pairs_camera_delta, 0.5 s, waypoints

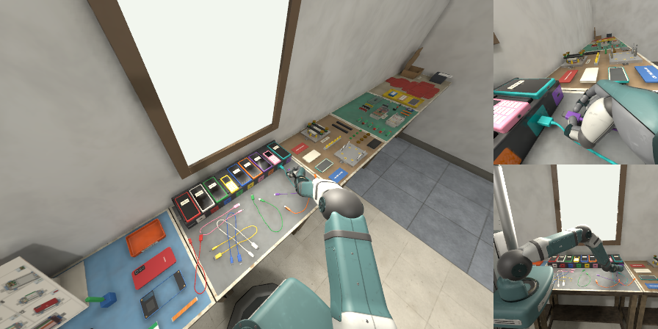R 266 39 1011, -46 -7 88, 81 -45 39, 4, tips 18 33 108, 19 58 109, 6 45 63. Base. Head 52 50. Camera 825, 0 -64 -77

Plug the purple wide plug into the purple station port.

position x=+39 y=-28 z=+11 rotation rx=-0.4 ry=+1.4 rz=+2.0 grip=-4 thumb thumb_x=+0 thumb_y=+10 thumb_z=-6 index index_x=+1 index_y=-10 index_z=-6 middle middle_x=+0 middle_y=+0 middle_z=+0 | base forward=+0 left=+0 turn_left=+0.0
